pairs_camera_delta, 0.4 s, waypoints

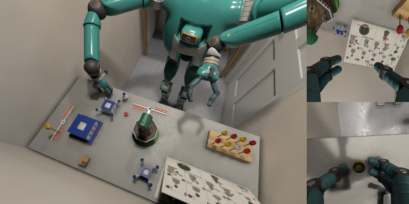R -308 -63 939, -3 46 89, 94 31 -13, 41, tips 0 -30 145, 12 28 146, -12 28 147. L 196 -6 621, -25 97 7, 97 24 5, 63, tips 0 41 145, 12 -40 147, -12 -40 147. Base. Camera 832, 3 -46 -89

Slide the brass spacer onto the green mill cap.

R: position x=+0 y=-1 z=-1 rotation rx=+0.1 ry=+0.1 rz=-0.1 grip=-10 thumb thumb_x=+0 thumb_y=+6 thumb_z=+0 index index_x=+0 index_y=-5 index_z=+0 middle middle_x=+0 middle_y=-6 middle_z=+0 | L: position x=-1 y=+0 z=-1 grip=+1 thumb thumb_x=+0 thumb_y=+0 thumb_z=+0 index index_x=+0 index_y=+0 index_z=+0 middle middle_x=+0 middle_y=+0 middle_z=+0 | base forward=+0 left=+0 turn_left=+0.0
